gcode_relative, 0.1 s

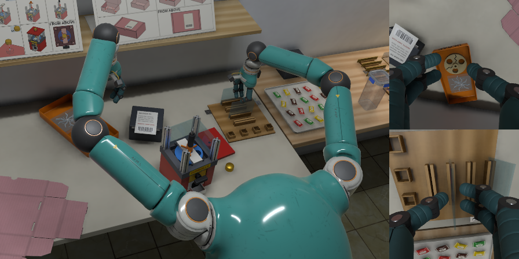R 658 -216 116, 10 1 -99, 99 2 10, 13, tips 0 -16 146, 12 15 147, -12 15 147. L 578 324 292, 0 0 -100, -21 98 0, 31, tips 0 25 145, 12 -24 147, -12 -24 146. Base. Camera -531 587 1318, 63 -33 -70, -36 -93 12

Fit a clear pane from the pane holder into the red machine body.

T1 G91 G1 X-0.2 Y-0.5 Z-7.8
T2 G91 G1 X0.0 Y0.0 Z0.0 A0.0 B0.0 C0.0 S31.5
